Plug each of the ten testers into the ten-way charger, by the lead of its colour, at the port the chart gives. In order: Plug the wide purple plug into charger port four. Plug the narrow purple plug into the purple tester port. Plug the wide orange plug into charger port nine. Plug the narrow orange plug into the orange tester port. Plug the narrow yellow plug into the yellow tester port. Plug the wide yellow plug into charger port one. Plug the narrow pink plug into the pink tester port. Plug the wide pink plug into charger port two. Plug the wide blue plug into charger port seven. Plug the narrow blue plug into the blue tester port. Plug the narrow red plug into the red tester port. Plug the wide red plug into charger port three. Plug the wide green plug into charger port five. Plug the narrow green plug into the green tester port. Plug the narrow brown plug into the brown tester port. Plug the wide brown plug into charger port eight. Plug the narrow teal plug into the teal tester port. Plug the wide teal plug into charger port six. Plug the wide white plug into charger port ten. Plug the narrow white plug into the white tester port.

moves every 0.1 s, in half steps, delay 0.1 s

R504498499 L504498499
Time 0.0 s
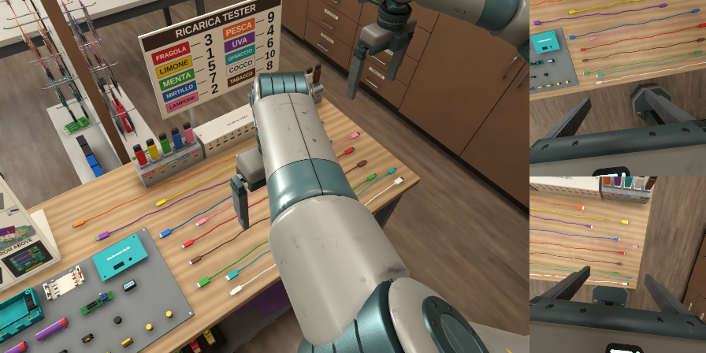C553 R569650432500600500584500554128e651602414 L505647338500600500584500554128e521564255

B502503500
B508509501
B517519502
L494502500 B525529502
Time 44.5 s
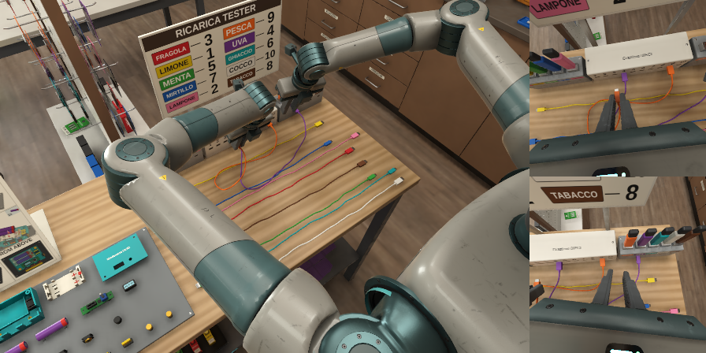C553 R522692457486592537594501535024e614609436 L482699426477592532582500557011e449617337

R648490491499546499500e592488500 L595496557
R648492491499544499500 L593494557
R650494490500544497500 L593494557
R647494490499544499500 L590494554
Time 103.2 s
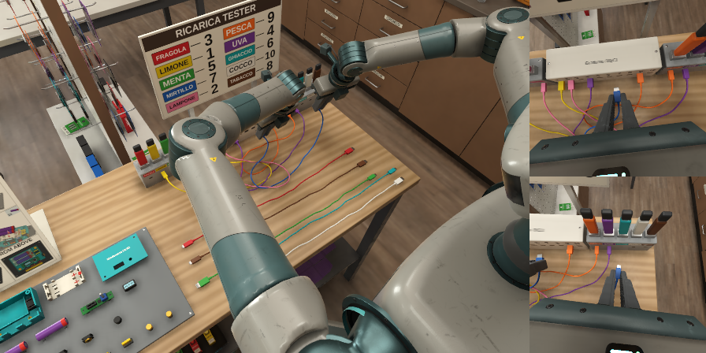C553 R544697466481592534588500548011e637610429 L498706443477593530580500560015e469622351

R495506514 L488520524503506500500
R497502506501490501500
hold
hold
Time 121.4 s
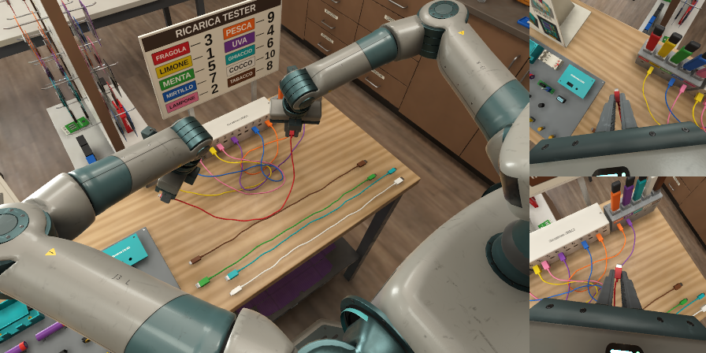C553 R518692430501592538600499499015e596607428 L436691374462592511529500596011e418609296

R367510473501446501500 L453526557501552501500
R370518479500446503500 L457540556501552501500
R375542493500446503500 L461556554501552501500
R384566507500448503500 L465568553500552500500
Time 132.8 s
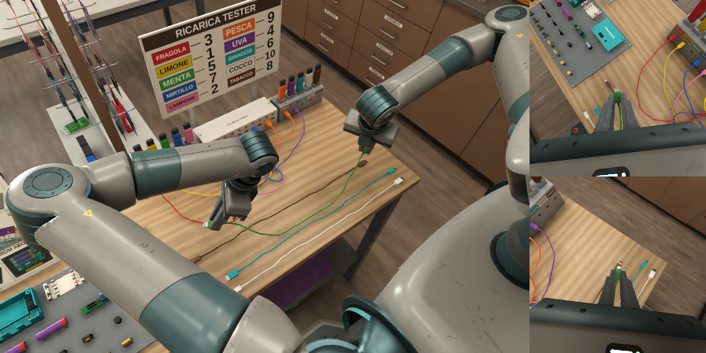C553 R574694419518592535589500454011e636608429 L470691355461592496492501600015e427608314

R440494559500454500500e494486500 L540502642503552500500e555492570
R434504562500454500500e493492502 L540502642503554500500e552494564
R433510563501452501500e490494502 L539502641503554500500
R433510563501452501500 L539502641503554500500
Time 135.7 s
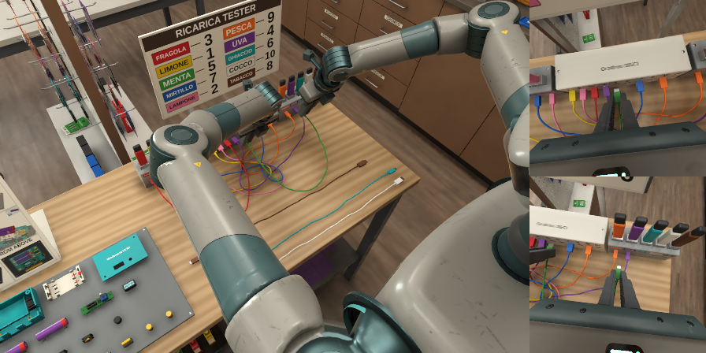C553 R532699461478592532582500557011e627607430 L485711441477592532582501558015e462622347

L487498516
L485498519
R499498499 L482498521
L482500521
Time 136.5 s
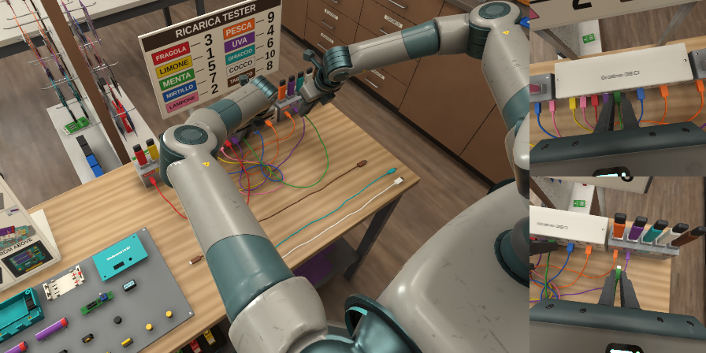C553 R532699461478592532582500557011e626608430 L482711444477593530582501558015e466623349

hold
L494500506
L497500500504500501510
L499500499
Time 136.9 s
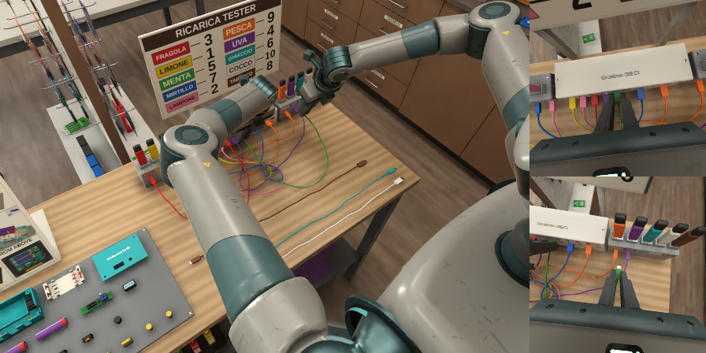C553 R532699461478592532582500557011e626608430 L482711444477593530582501558015e466623349

L497500494504500501500
L497492492
L496480490
L497458483500498500493
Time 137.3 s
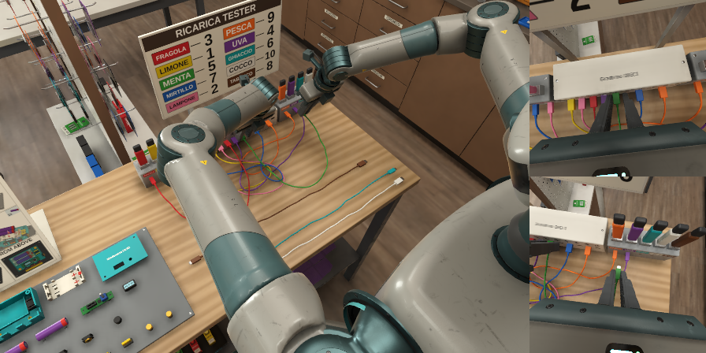C553 R532699462478592532582500557011e626608430 L483711445477592532582500558024e465623349

R498494493 L494432475500496500500
R484480479 L488408455500488500506
R466466464 L474400432500482500500
R437454441 L451414407500476500500
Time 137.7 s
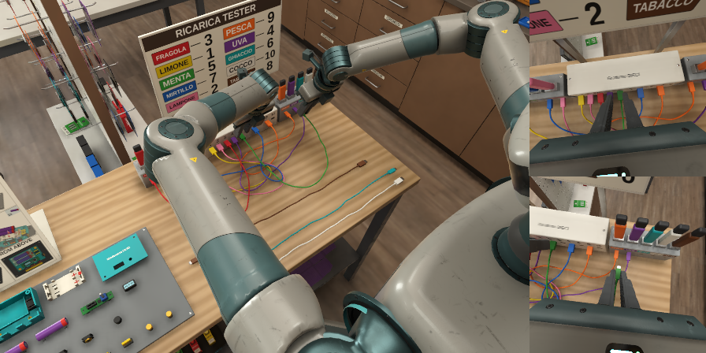C553 R531698460477592532582500557011e626607430 L481701441476592532580500560023e461618347

R413452426 L431436388499474499500
R393462415 L416462377499472499500
R383476411e377490495 L409480372499474499500
R379490410e368496489 L409490370499474499500
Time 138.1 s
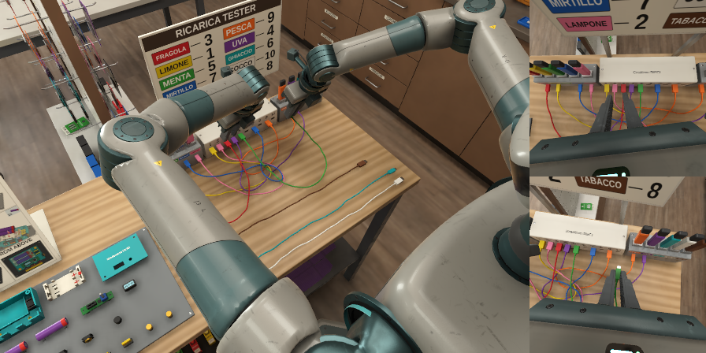C553 R518691450478592532582500557011e616604430 L471691425472592529571499570023e448608337

R377500411e361502482 L409494370497474500500
R377502411 L409498370497474500500
R377504411 L408498368497474500500
R377502411 L408498368499474499500
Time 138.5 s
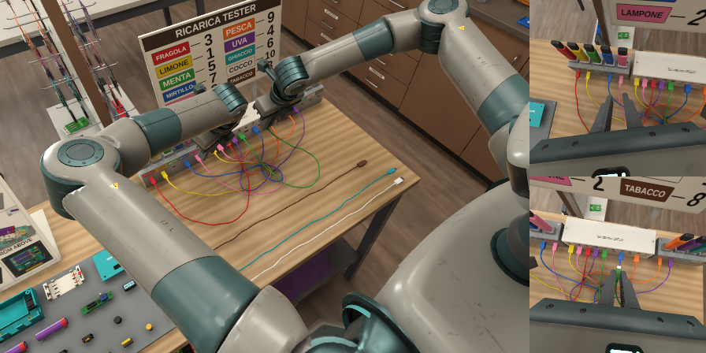C553 R499691437478592532582499557011e596603429 L457690406469592525561500579023e434605323

R374502411 L408496371499474499500
R376504412 L409496370500474500500
R376504412 L411498371500474500500
R379504412 L411498371500474500500e450494385
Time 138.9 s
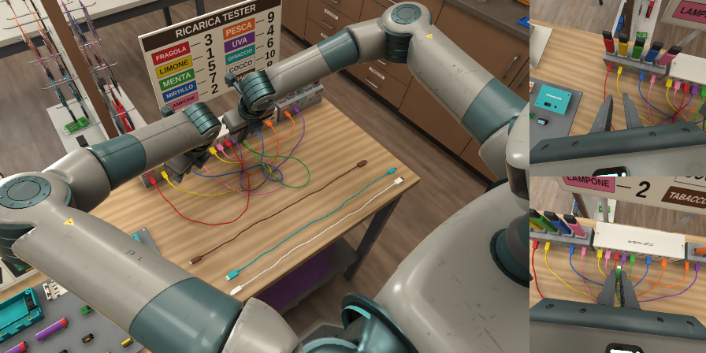C553 R479692424478592532582499557011e576605423 L443690387466592521550499587023e423605306

R379502412 L412498372497474500500
R380506414 L411496374497474500500
R379514418 L412494372497474500500
R383536436 L412496372499474499500
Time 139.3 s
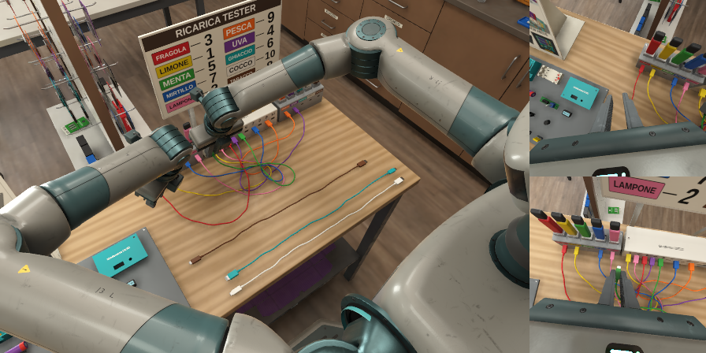C553 R460693411479592532582499557011e556608413 L428690368464592516538499593023e415604287

R392560456 L414496374500474500500
R411582480 L414496377500474500500
R429590501 L418496381499476501500e490502381
R451572516 L429494395499480501500
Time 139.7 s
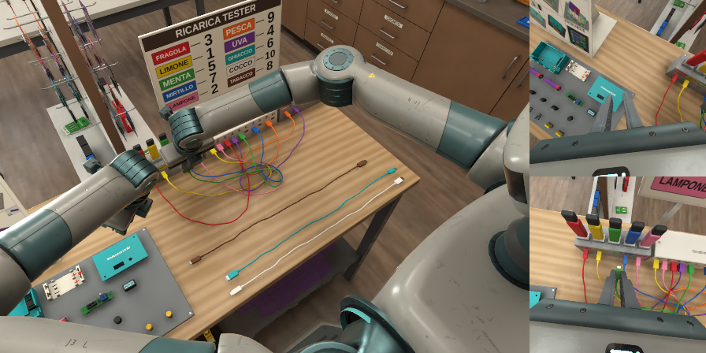C553 R443703404479592532582499557011e540616399 L414690348463592511525499597023e411605267

R466548523 L445494416499484501500
R483522520 L467496445
R493508513
R500502506
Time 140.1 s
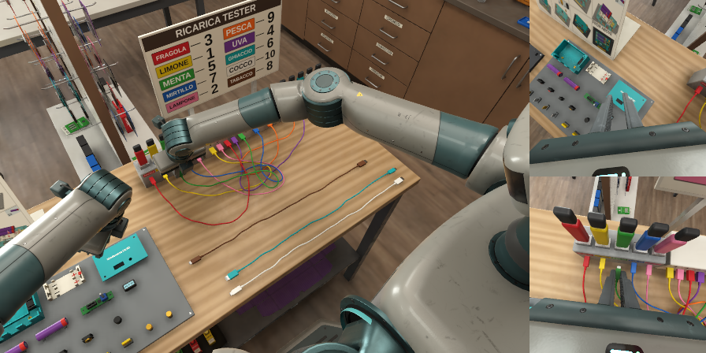C553 R437711407478592532582500557011e534624392 L405689336462592507517499599023e410605252

L500498497500498500500
hold
hold
hold
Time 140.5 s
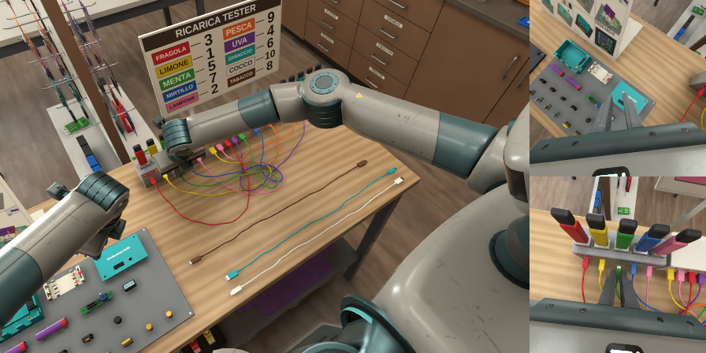C553 R437711407478592532582500557011e534625391 L405689335462592507516499599023e410605251

hold
R506496500 L506496500
R507496501
hold
L504496501
hold
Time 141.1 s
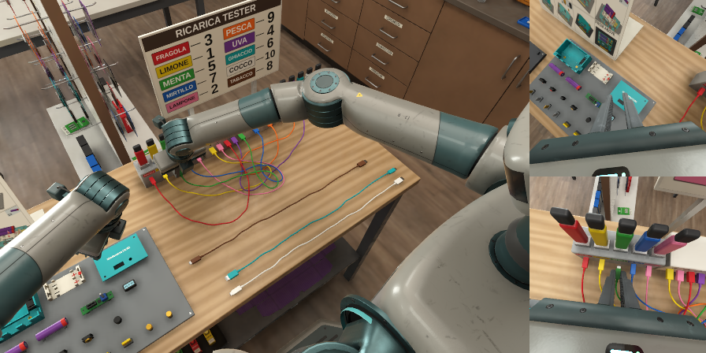C553 R437711408478592532582500557011e534624392 L405689335462592507516499599023e410605251

L503496500
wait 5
R501496499
R499494499
R497494500
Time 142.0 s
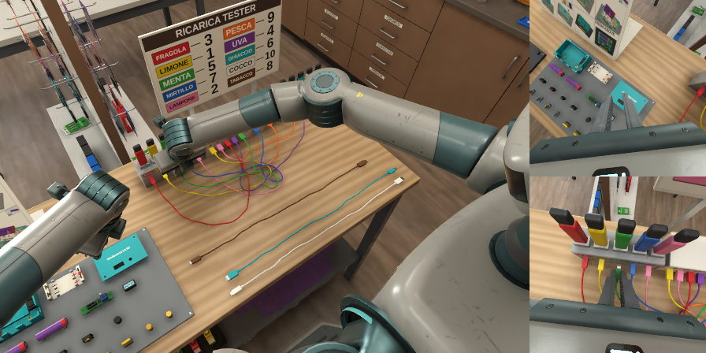C553 R437711408478592532582500557011e534624392 L405689335462592507516499599023e410605251

R497494500
R496494504
R493496510
R492496514
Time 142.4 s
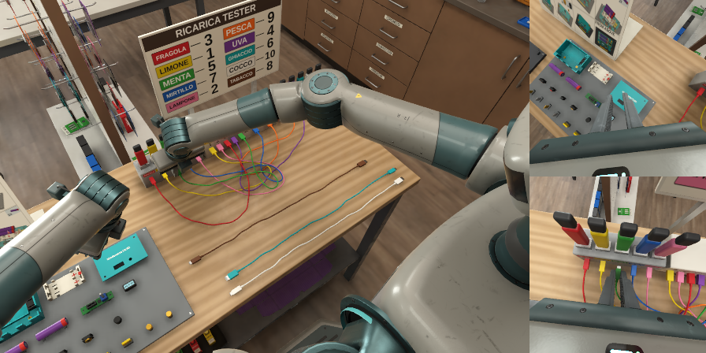C553 R436710408478592532582500557011e534624391 L405689335462592507516499599023e410605251

R490498516
R490498516
R490498519
R490498519
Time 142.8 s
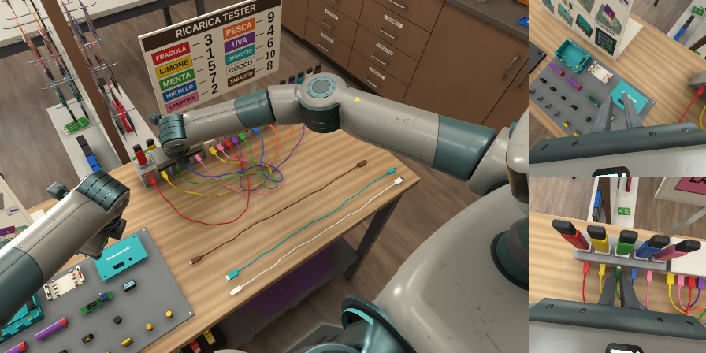C553 R435710409479593531582500557011e532625389 L405689335462592507516499599023e410605251

hold
hold
R497498511
hold
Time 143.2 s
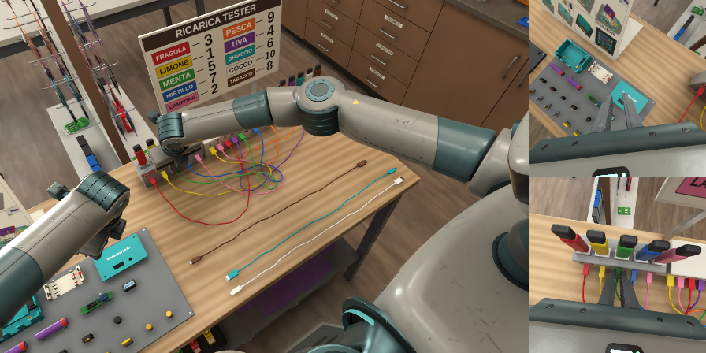C553 R434710410479593531582499557011e531626387 L405689335462592507516499599023e410605251

hold
R502498507 L503500497500498500496
R503498503503500503510 L501500493500494500500
R503498503503500503505 L501502487500490500500
R504498499 L503502483500488500500
R506490497 L503502477500486500500
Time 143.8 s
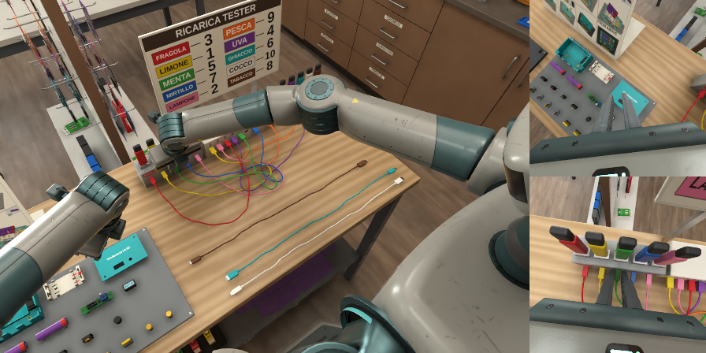C553 R434710411478592532582500557016e531626388 L404690334462592506512499599019e410605251

R507478496 L504502473500484500500
R513460493501504501500 L502502472500482500500
R522444488500508500507 L502504472499480501500
R539436483500522500500 L501504473499480501500
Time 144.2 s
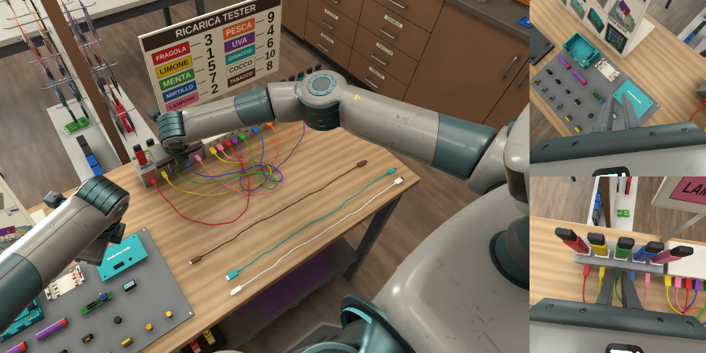C553 R434707410478592533583500556018e532624389 L405690330461592503504499600019e410606249

R559438479500534500500 L502504472500480500500
R576448476500544500500 L501504470500480500500
R589460475500548500500 L502504469500480500500
R597474475500550500500 L502506472500480500500
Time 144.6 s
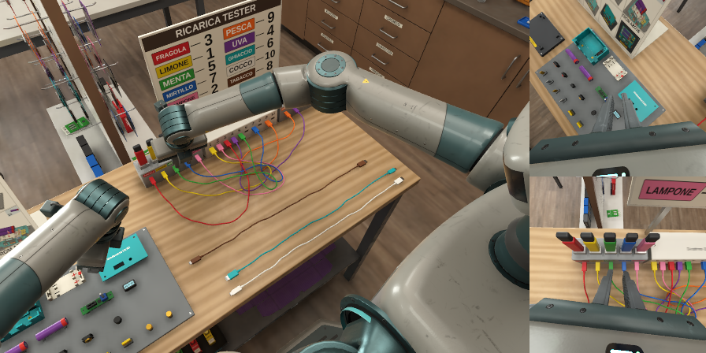C553 R443698407483592536591500542023e536616394 L404691326461592498493499600019e410607248

R603486477499552499500 L502506472500480500500
R609494477499552499500 L502506472500480500500
R609498477499552499500 L501504470500480500500
R610498476499552499500 L501504470500480500500
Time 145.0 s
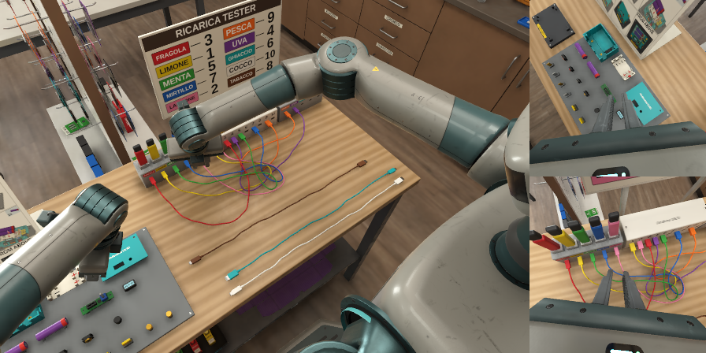C553 R458696404493592539599500516023e541612400 L404693322462592494483499598019e410607246

R610498476499552499500 L501504470500480500500
R610498476499552499500 L502504472500480500500
R610500476499554499500 L502504472499480501500
R611500475499554499500 L502504472499480501500e500498494
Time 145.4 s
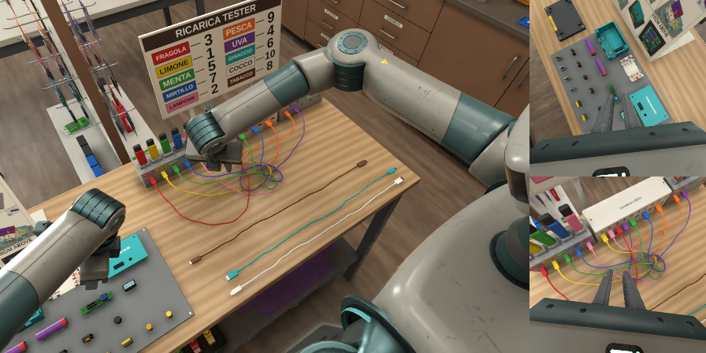C553 R474696400504592539599501489023e546610405 L404694317463592490472499596019e411608244

R611500475499552499500 L504504470500480500500
R610500473499552499500 L501504470500480500500
R610500473500552500500 L504504470500478500500
R609500472499552499500 L501506470500478500500
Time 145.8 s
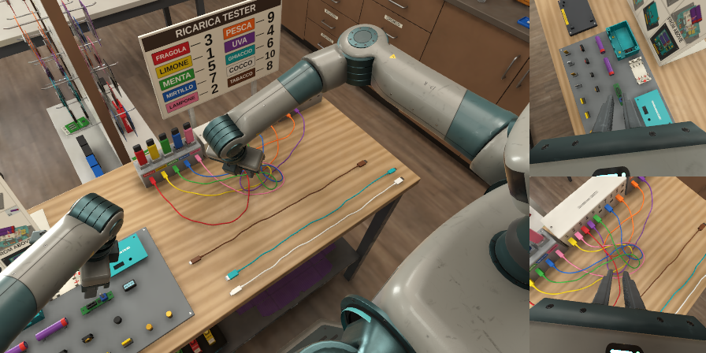C553 R490696396514592536593501462023e552611410 L404695313464592486462499593019e411608243

R610500473499552499500 L502506472500480500500
R610500473500552497500 L501504473500482500500
R607500473500552497500 L504504476500484500500
R607498473499552499500 L504502479500484500500
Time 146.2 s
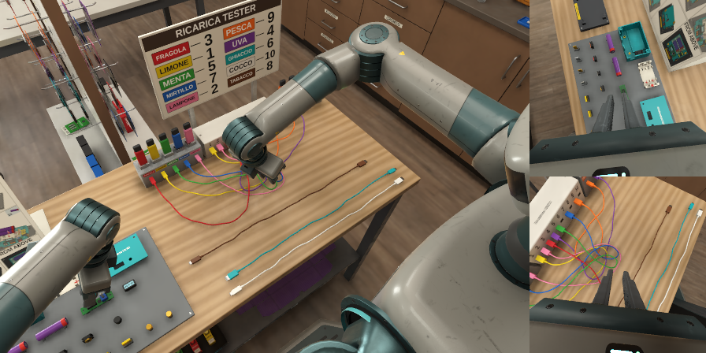C553 R506696392523592531579501439023e559612415 L404696309466592482452499588019e411609241

R601498473499550499500e547506526 L504502482500486500500
R590498476500542500500e541488524 L503500486
R572500481500534500500e526472514 L503500489500492500500e501500501
R547500487500522500500e514472508 L503500491
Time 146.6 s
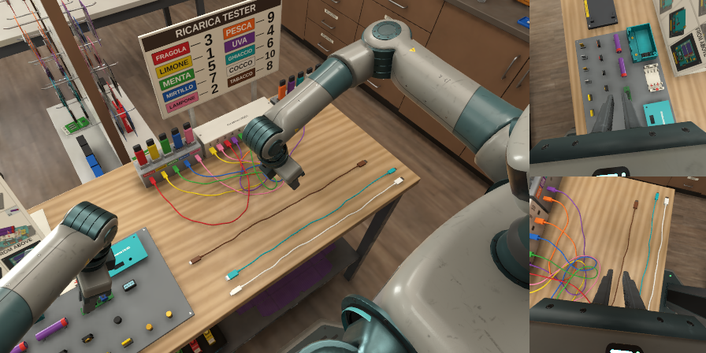C553 R521696388530592524561501421023e567613419 L404697306467592480446499584019e411609239

R525498494 Le500502506
hold
R507500498499502499500
hold
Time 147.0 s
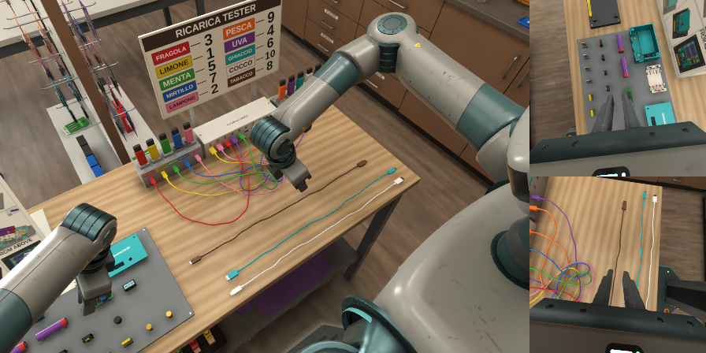C553 R525696387532592522555501417023e569610420 L404697305468592479445499583019e411609239

hold
hold
B500493500
B500482500
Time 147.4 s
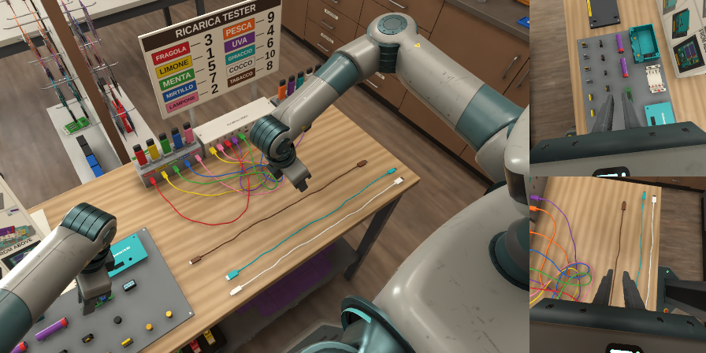C553 R525696387532592522555500416023e569610420 L404697305468592480445499583019e411609239

L504496501499500501500 B500468500
B501456499
L510492504 B501446498
B501439499
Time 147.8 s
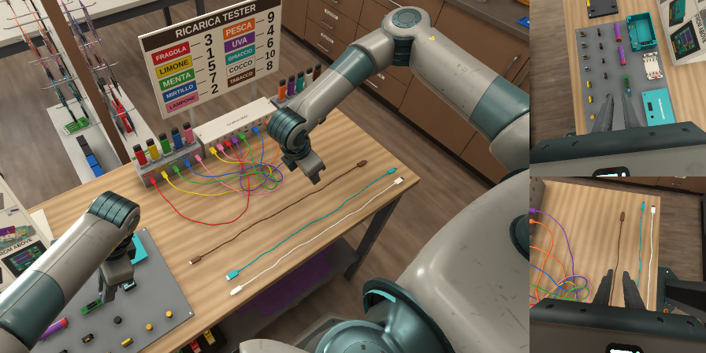C553 R537696395533592522555500416023e580610427 L415697314468592480445499584019e421609246

B500435499
B500433499
B500435499
B501440499
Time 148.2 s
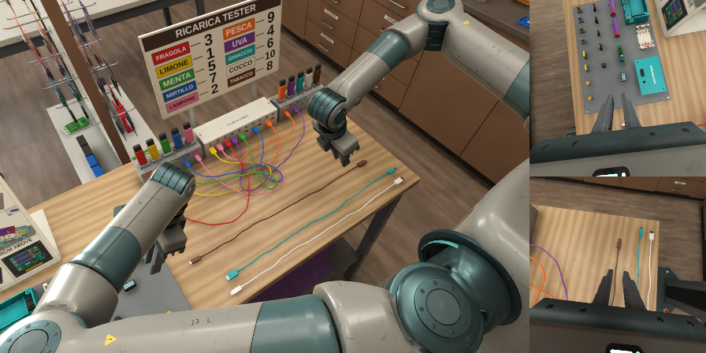C553 R560696411533592521555500416023e601610442 L438697330467592479445500584019e442609262

B501447499
B500456499
B500467499
B500481499
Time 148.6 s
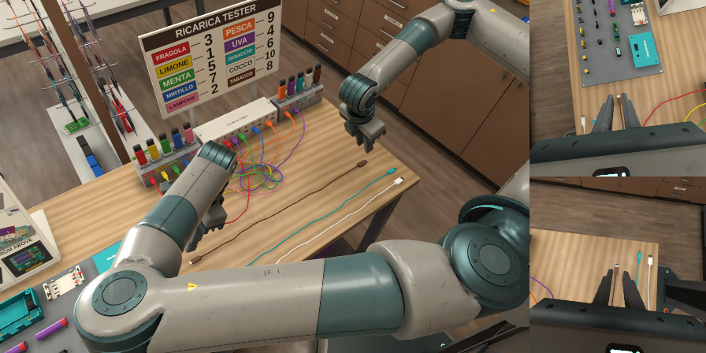C553 R577696423532592521554500416023e620610454 L455697342467592479446500584019e460610275

hold
L496502496
hold
hold
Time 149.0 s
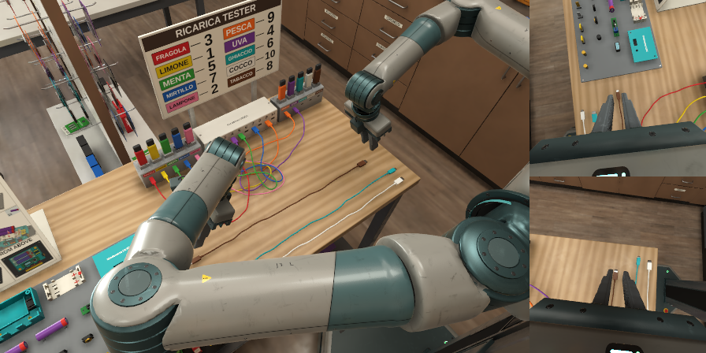C553 R579696424533592521554500416023e624610457 L457697344467592479446499584019e464610278

hold
hold
hold
hold
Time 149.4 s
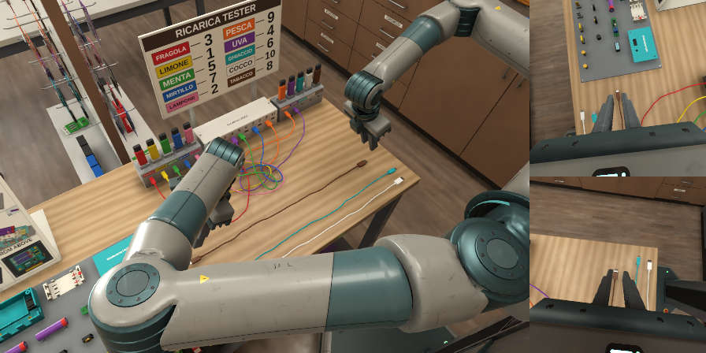C553 R580696425533592521554500416023e624610457 L458697344467592479446499584019e464609278

hold
R499522496 L500520494
R497544497 L500540492
R496562496500498500500 L498556490
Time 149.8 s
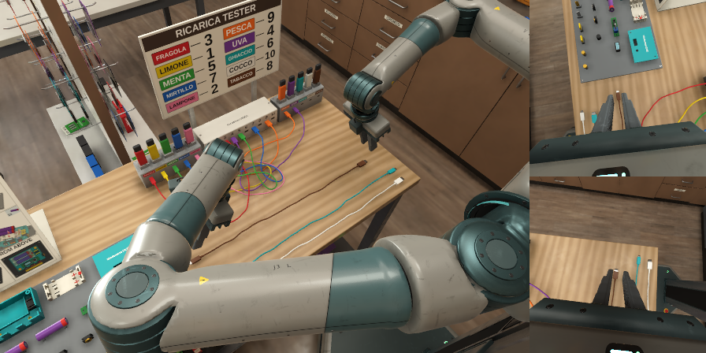C553 R579697424533592521554500416023e624610457 L457698344467592479446499584019e464610278

R493562496 L498556490500498500500
R494544494 L498540493
hold
L503506497
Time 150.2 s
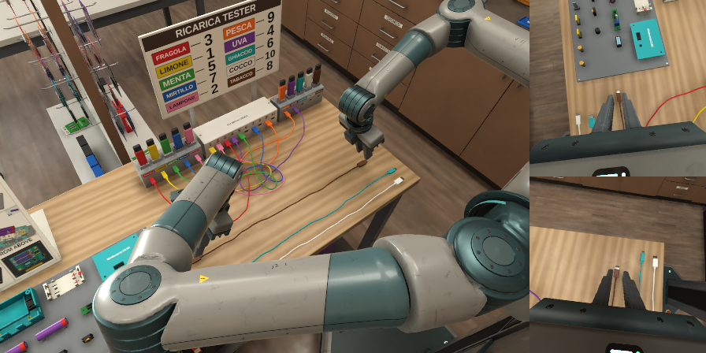C553 R578706424533592521555500416023e622616456 L456706342468592479445500583019e464613278

hold
hold
hold
hold
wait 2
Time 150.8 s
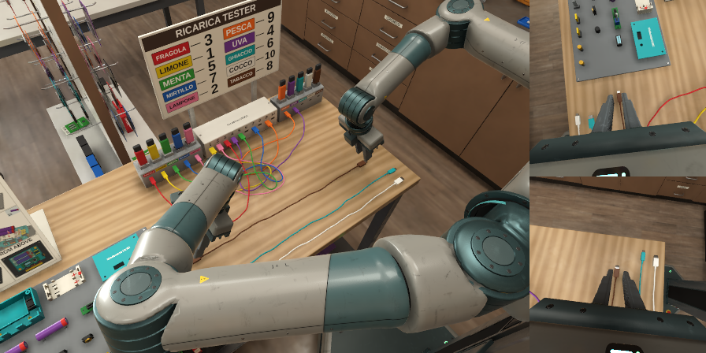C553 R578707424533592522555500417023e621617456 L457707342468592479445500583019e464613278

R503500500
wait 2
R504526501500502500500 L501524501499498501500
R506554503 L501550504
R507572504500504500500 L501570504
R504572504 L501570504499498501500
R503554503 L501552501
